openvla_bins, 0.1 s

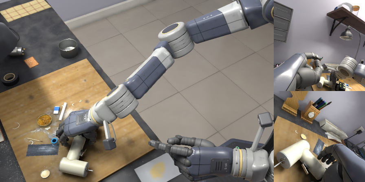R -177 155 867, -13 58 81, -99 -3 -14, 59, tips 15 10 124, 21 83 125, 4 84 125, -12 85 122, -27 86 109. L 82 120 664, -65 -19 74, 76 -12 64, 0, tips 33 -78 94, 29 -110 121, 5 -41 64, -9 -38 59, -22 -37 55. Camera 802, 1 -66 -75

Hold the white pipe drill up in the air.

128 128 128 128 128 128 158 128 128 128 128 128 128 128 128 128 128 128 128 128 128 128 128 128 128 128 128 128 0 128 128 128 128 128 128 128 128 128 128 128 128 128 128 128
